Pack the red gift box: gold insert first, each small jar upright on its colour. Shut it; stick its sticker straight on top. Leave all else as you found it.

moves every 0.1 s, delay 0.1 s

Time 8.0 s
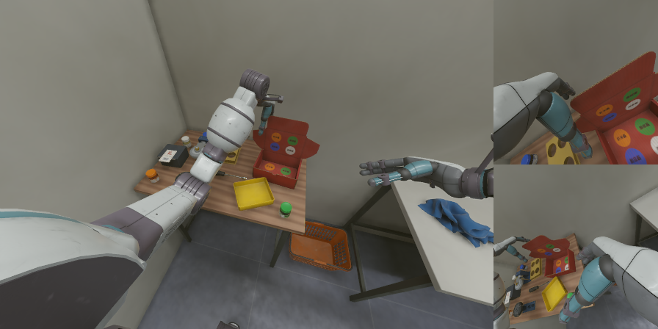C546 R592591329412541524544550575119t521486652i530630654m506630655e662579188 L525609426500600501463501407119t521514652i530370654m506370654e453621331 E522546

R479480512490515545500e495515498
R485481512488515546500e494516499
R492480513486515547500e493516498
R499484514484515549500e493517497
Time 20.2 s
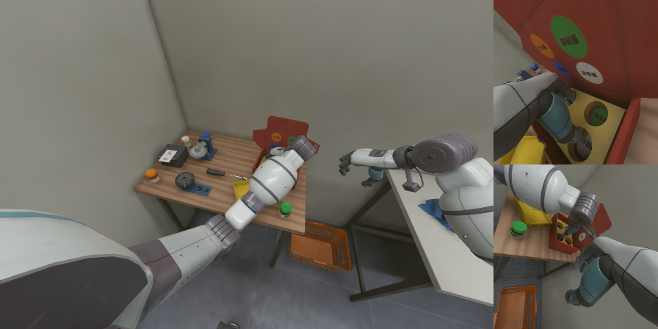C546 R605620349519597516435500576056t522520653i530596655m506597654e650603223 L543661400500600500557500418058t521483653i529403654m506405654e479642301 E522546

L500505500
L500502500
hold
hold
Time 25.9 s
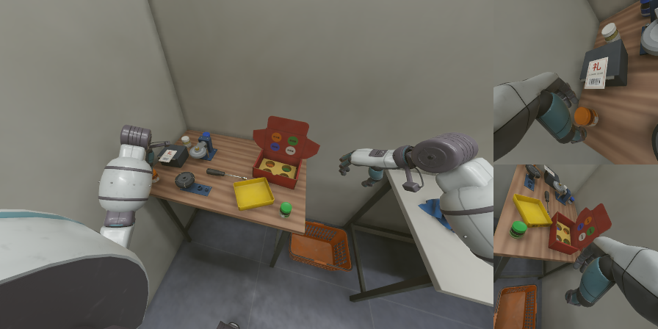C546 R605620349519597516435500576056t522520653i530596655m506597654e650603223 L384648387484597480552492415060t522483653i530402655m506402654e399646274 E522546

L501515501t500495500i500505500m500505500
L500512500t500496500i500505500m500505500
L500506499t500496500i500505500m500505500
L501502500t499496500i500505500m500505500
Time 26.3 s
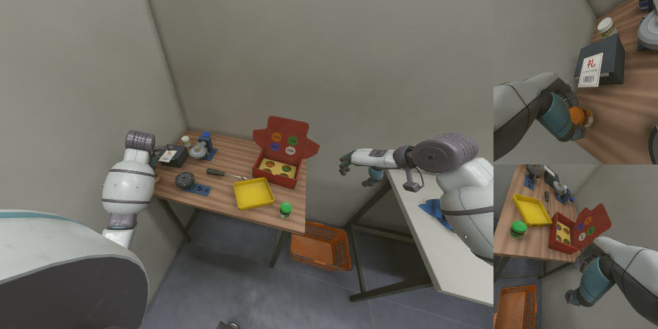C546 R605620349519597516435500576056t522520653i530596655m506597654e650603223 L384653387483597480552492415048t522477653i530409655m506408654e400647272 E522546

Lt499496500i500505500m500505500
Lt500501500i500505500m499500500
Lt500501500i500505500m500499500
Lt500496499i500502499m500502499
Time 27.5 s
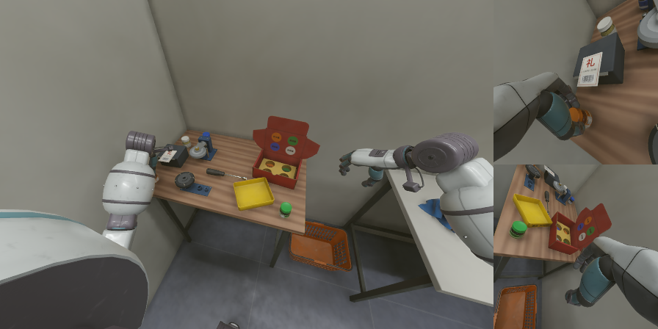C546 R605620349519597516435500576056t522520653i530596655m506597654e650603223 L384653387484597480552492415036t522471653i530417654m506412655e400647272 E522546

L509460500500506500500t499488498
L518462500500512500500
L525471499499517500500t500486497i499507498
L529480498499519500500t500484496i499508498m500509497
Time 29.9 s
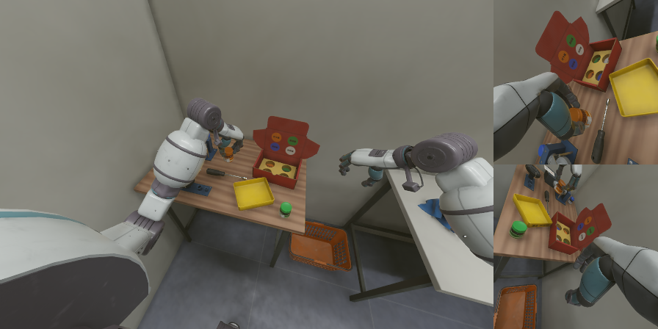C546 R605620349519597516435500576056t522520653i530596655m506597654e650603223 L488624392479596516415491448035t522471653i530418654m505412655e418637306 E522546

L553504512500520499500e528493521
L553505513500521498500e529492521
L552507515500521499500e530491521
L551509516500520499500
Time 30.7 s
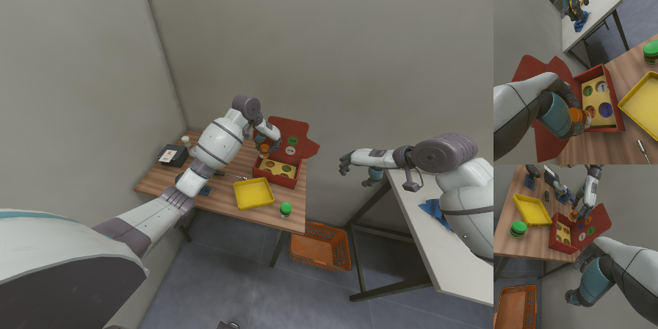C546 R605620349519597516435500576056t522520653i530596655m506597654e650603223 L527630404491597524400491499035t522471653i530418654m505412655e439629322 E522546

L527529512500511499500
L511531505
L501522500
L499509499
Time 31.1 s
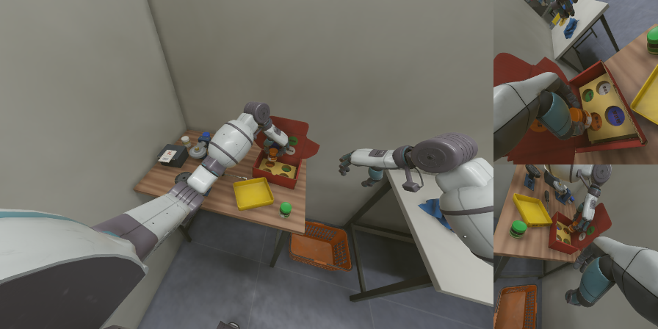C546 R605620349519597516435500576056t522520653i530596655m506597654e650603223 L537641409494597524401491512035t521471653i530418654m505412655e447627325 E522546

hold
hold
hold
hold
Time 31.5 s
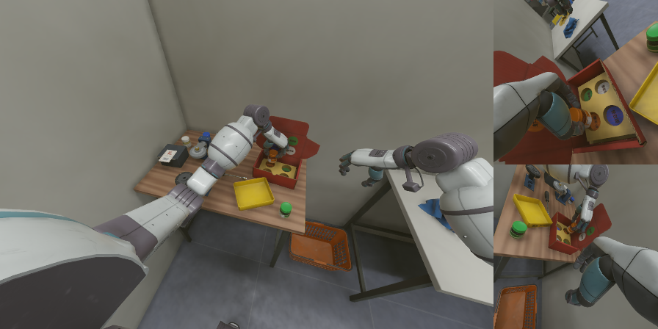C546 R605620349519597516435500576056t522520653i530596655m506597654e650603223 L537642409495597525401492512035t521471653i530418654m505412655e447628324 E522546

hold
L496505497
L493511494
L493517494e495510489
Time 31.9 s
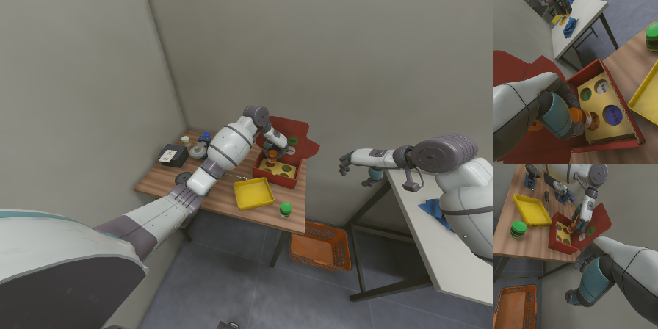C546 R605620349519597516435500576056t522520653i530596655m506597654e650603223 L536643408495597525401492512035t521471653i530418654m505412655e446628324 E522546

L497517497
L500518499
L500517500
L500511500
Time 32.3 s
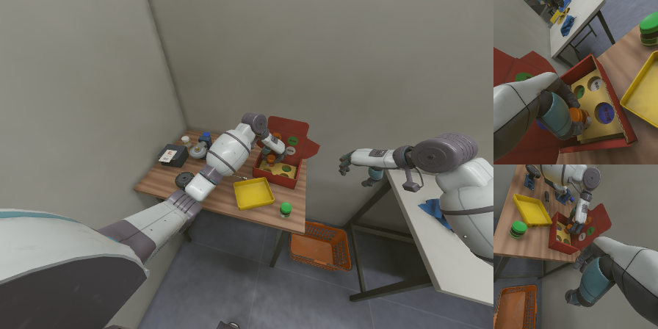C546 R605620349519597516435500576056t522520653i530596655m506597654e650603223 L535652407495597525401492512035t521471653i530418654m505412655e445632320 E522546

hold
hold
hold
L500501500t499488498i499505499m501508498
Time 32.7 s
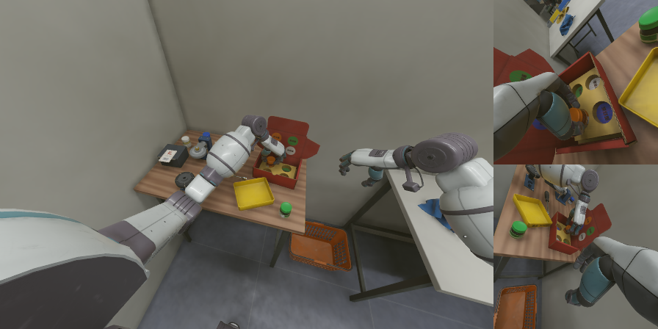C546 R605620349519597516435500576056t522520653i530596655m506597654e650603223 L535653407495597525401492512035t521471653i530418654m505412655e445632320 E522546

Lt500496499i500502499m500503499
Lt500501500i500499500m500499500
L500500500
L500497500i500499500m500499500
L500492500t500501500i500499500m500499500
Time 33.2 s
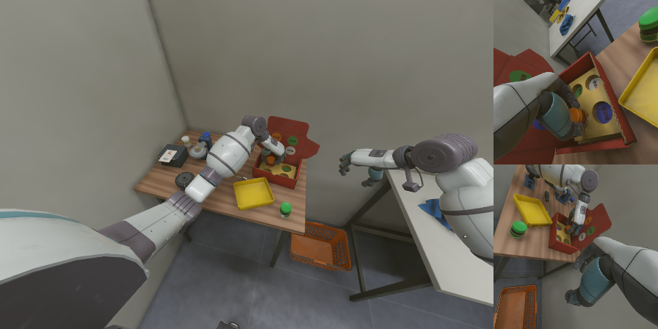C546 R605620349519597516435500576056t522520653i530596655m506597654e650603223 L535653407495597525401492512039t521473653i530417654m505411655e444632320 E522546

L498482501t500502500i500497500m500497500
L493472501500498500500t500506500i500491501m500493500
L476468502498493500500t500508500i500487501m500491500
L460471503496488499500t500508500i500488501m500492500
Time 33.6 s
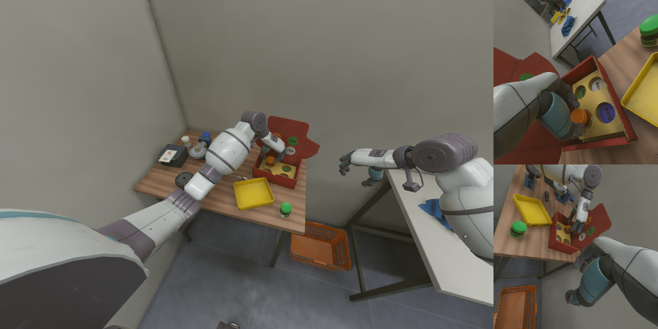C546 R605620349519597516435500576056t522520653i530596655m506597654e650603223 L533646407495597525401492511044t521475653i530414654m505407655e444631321 E522546

L448475506495485498500i500492500m500497500
L446478508495484499500e474500497
L446480512495484499500e477497498
L448482516495485499500e478494501
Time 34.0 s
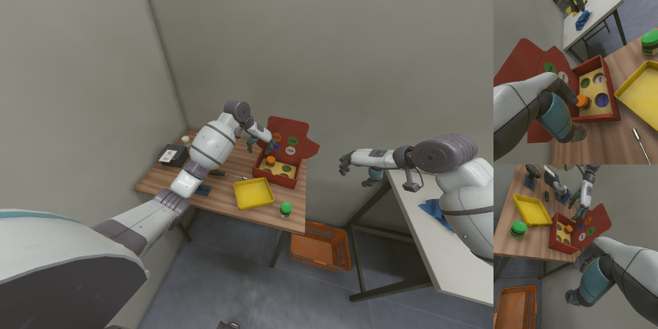C546 R605620349519597516435500576056t522520653i530596655m506597654e650603223 L515635409492598518401494492061t521483653i530401655m505400655e434630321 E522546

L448483521495485499500e479490504
L448488524495486500500e481489506
L450489530496486500500e484487509
L453490535497487500500
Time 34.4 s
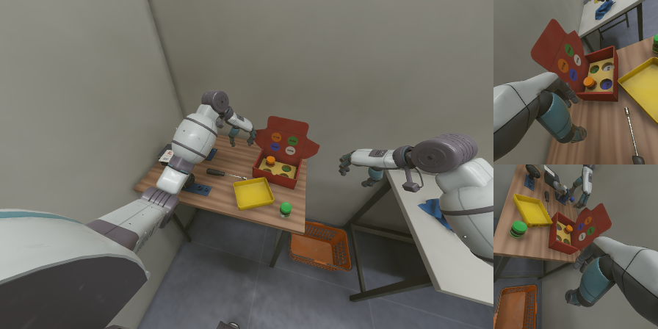C546 R605620349519597516435500576056t522520653i530596655m506597654e650603223 L490628417491599508405494469062t521483653i530401655m505400655e423625323 E522546

L456494538497489500500
L459497541497490500500
L461500544497490500500
L462502545498491500500
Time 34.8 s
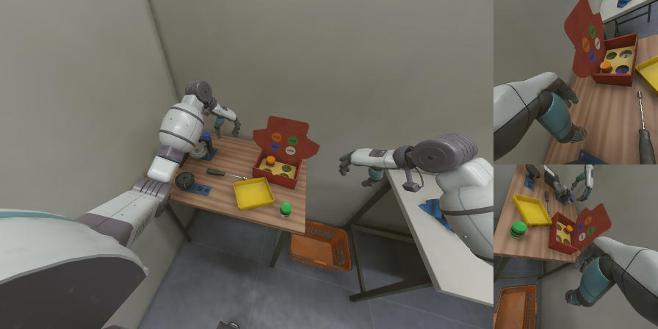C546 R605620349519597516435500576056t522520653i530596655m506597654e650603223 L472626433491600501411493455062t521483653i530401655m505400655e420617330 E522546

L463506545499492500500
L462509544499492500500
L462514542499492500500
L462519540500493500500
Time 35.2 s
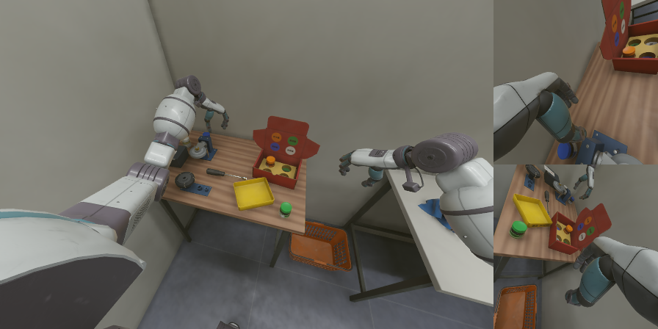C546 R605620349519597516435500576056t522520653i530596655m506597654e650603223 L459628449493600497416492446062t521483653i530401655m505400655e420608336 E522546

L463526537500495500500
L465530533500496501500
L474532522
L485530512
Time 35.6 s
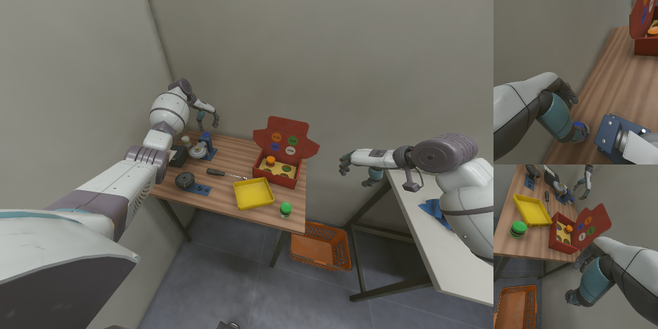C546 R605620349519597516435500576056t522520653i530596655m506597654e650603223 L443637464494600494421491439062t521483653i530401655m505400655e422596344 E522546

L494521505
L499509502
hold
hold
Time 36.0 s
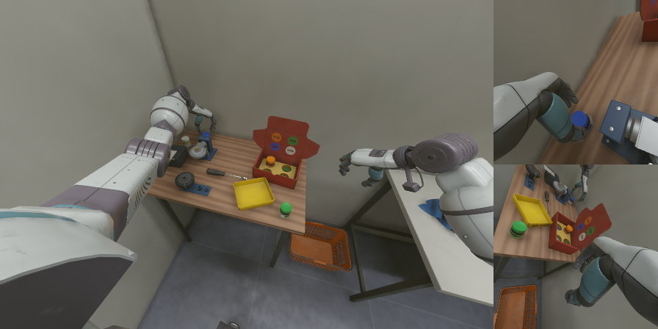C546 R605620349519597516435500576056t522520653i530596655m506597654e650603223 L439646467493600494421491439062t521483653i530401655m505400655e423593346 E522546

hold
L500500501
hold
hold
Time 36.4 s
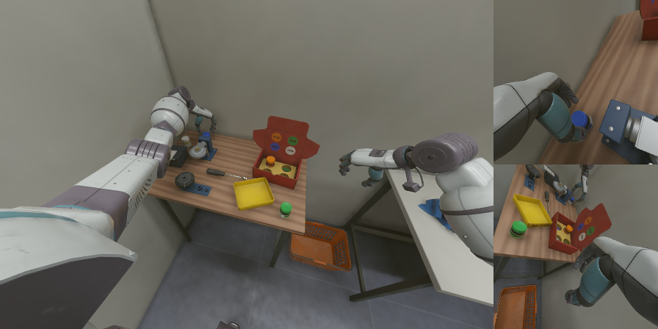C546 R605620349519597516435500576056t522520653i530596655m506597654e650603223 L439646467493600495421491439062t521483653i530401655m505400655e423593346 E522546

L498504500t500496500i500502500m501502500
L496509499t500493500i500505500m501506500
L497514499
L499516500t500495500i500505500m500506500
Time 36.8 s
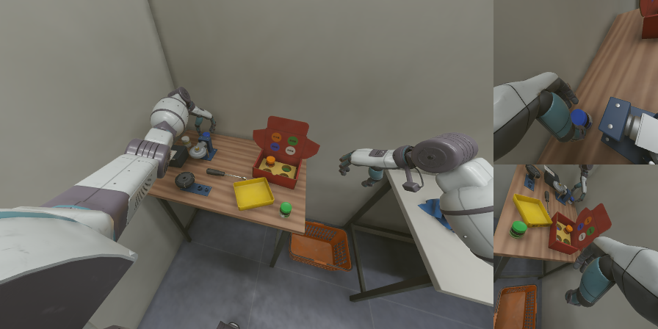C546 R605620349519597516435500576056t522520653i530596655m506597654e650603223 L438648467493600495421491439054t521479653i530404655m506404655e423593346 E522546

L500512500t500496500i500506500m500506500
Lt500496500i500506500m500506500
L500501500t500496500i500506500m500506500
Lt500496500i500506500m500506500
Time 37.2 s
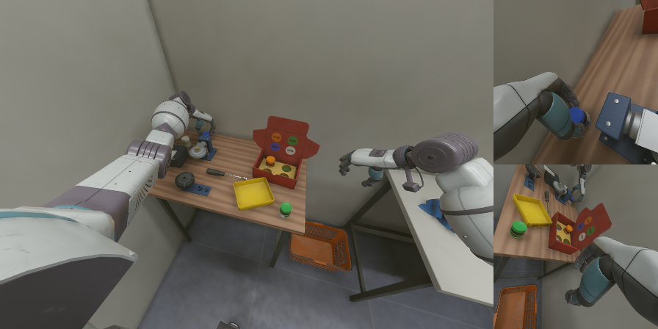C546 R605620349519597516435500576056t522520653i530596655m506597654e650603223 L438652467493600495421491439042t521474654i530411655m506411655e424594346 E522546

L500501500t500501500i500506500m500501500
Li500506500m500500499
Lt500497500i500501500m500503499
Lt501489498i500504499m500505499
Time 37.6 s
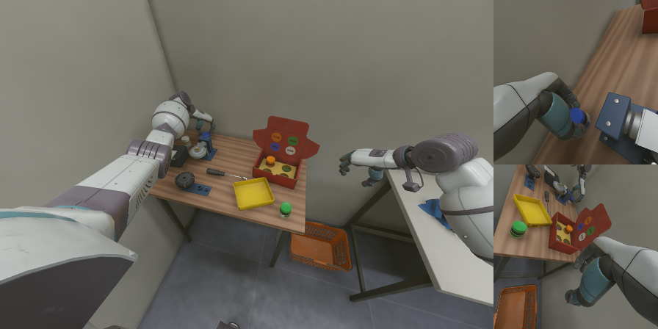C546 R605620349519597516435500576056t522520653i530596655m506597654e650603223 L438652467493600495421491439041t521476654i530417655m506412655e424594346 E522546

Lt501483497i499506498m500506499
Li499507498m500506498
Li499508498m500507498
L500498500t500485497i500508498
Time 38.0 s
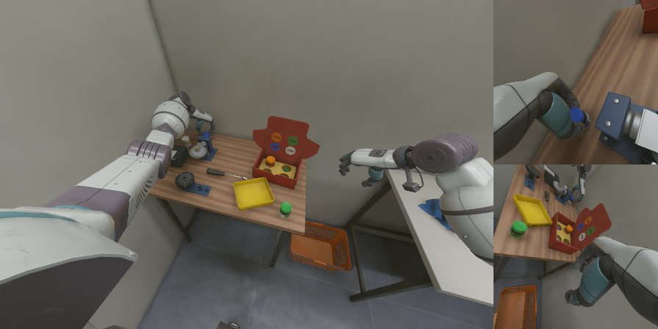C546 R605620349519597516435500576056t522520653i530596655m506597654e650603223 L438653467493600495421491439037t522472653i530417655m506413655e424594346 E522546

L500484500m500507498
L502469499
L511460493500501500500t500484497i500509498m501508498
L523463483500503500500t501483496
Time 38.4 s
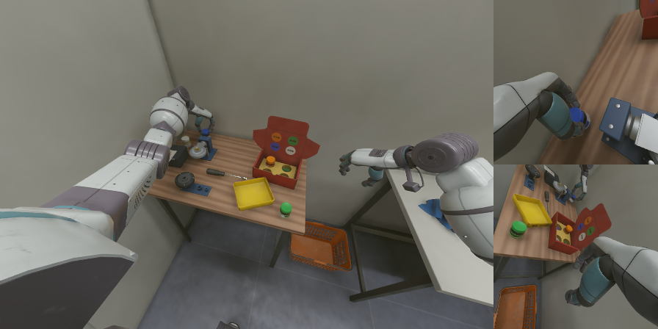C546 R605620349519597516435500576056t522520653i530596655m506597654e650603223 L439644466493600495421491439036t522472653i530417655m505413655e423594345 E522546

L534472475500505500500t501481496i499510497m501509497
L540479471499506499500
L543484468499506499500
L543485466499506499500
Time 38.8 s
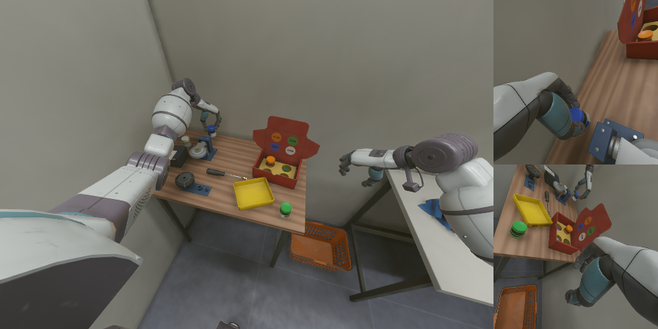C546 R605620349519597516435500576056t522520653i530596655m506597654e650603223 L452633456492600496417491445036t522472653i530418654m506413655e421602340 E522546

L542486465499507500500
L540486464499507500500
L539487462499507499500e509519489
L539488461499507499500
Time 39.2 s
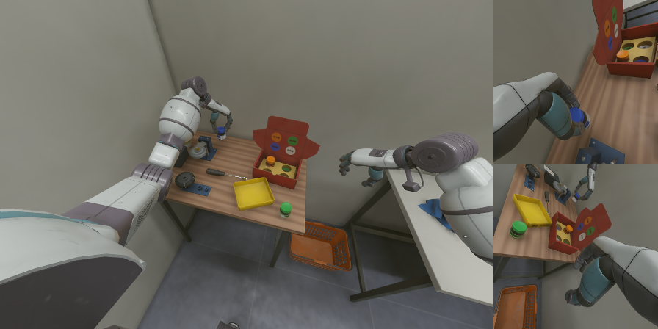C546 R605620349519597516435500576056t522520653i530596655m506597654e650603223 L471627440492600497412491453036t522472653i530418654m506413655e424613334 E522546

L538489460499507499500
L537490459499507500500
L538494459498507500500
L539498460498508500500
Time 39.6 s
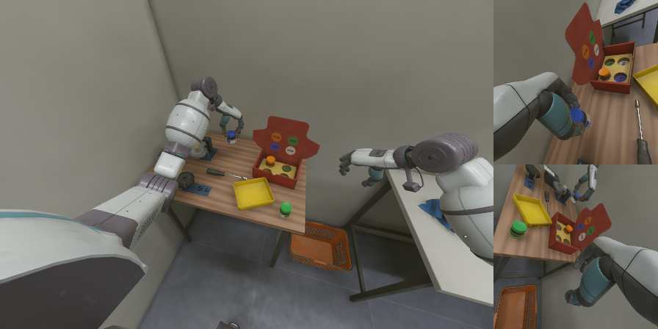C546 R605620349519597516435500576056t522520653i530596655m506597654e650603223 L485623425491600498408491461036t522472653i530418654m506413655e426618330 E522546

L541501462499509499500
L544504464499509499500
L545507467499509499500e522513492
L545508469499510500500e524512493
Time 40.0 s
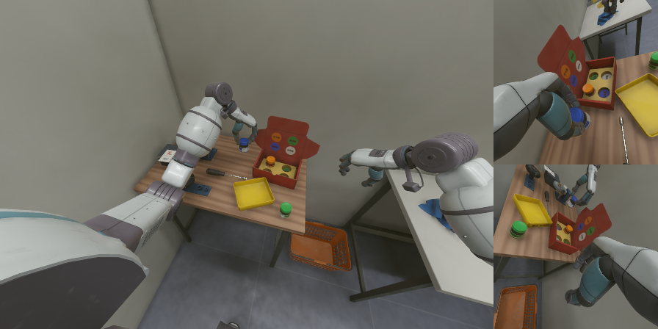C546 R605620349519597516435500576056t522520653i530596655m506597654e650603223 L504624409492600498404491474036t522472653i530418654m506413655e433625325 E522546

L546512470499510500500
L546514471499510500500
L543519474500510499500
L537525478500509499500
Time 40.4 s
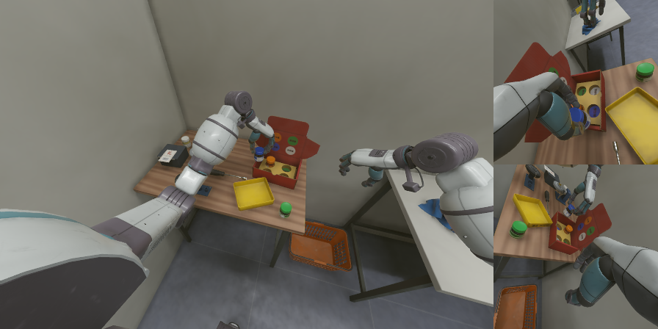C546 R605620349519597516435500576056t522520653i530596655m506597654e650603223 L520629398491600499401491487036t522472653i530418654m506413655e440629323 E522546

L523530486
L509529495
L500520500
L499509500t500481496i500509498m500510497
